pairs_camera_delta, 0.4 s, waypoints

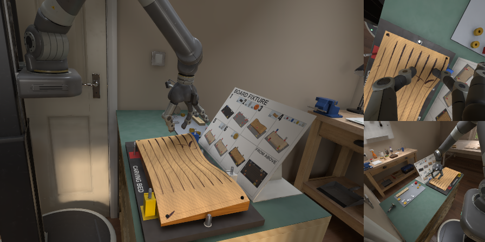R -14 16 854, -15 88 44, 77 -18 61, 38, tips 0 -32 176, 30 123 158, 0 30 179, -30 124 157. Base. Camera 407, 9 -94 -32

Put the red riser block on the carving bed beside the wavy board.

position x=+30 y=-33 z=+106 rotation rx=+3.1 ry=-23.9 rz=-6.2 grip=+1 thumb thumb_x=+0 thumb_y=+0 thumb_z=+0 index index_x=+0 index_y=+2 index_z=-2 middle middle_x=+0 middle_y=+0 middle_z=+0 ring ring_x=+0 ring_y=+0 ring_z=+0 | base forward=+0 left=+0 turn_left=+0.0
